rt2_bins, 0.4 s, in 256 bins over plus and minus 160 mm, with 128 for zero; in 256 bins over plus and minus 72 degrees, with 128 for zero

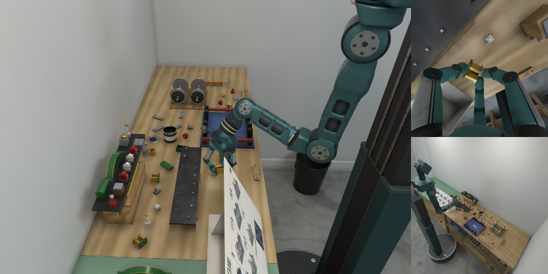R 411 -86 92, 0 0 -100, -94 -33 0, 22, tips 0 -35 152, 10 6 150, -10 6 151. Base. Camera 458 806 854, 1 -81 -58, -100 -2 1

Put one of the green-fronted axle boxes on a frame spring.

0 142 56 135 128 128 113 243 128 128 128 129 128 128 128 128 128 128 128 128
